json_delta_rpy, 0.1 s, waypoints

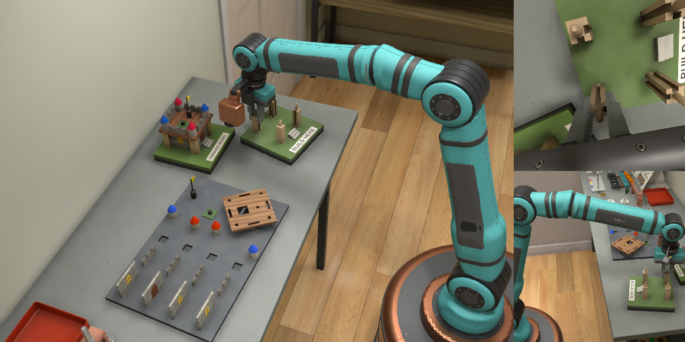R 701 -333 80, 0 1 -100, -88 47 0, 18. Camera 491 995 1214, 11 -69 -71, -99 -12 -4

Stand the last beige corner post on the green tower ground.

{"arm": {"position": {"x": -0.1, "y": -0.1, "z": 0.0}, "grip": 0.26}}
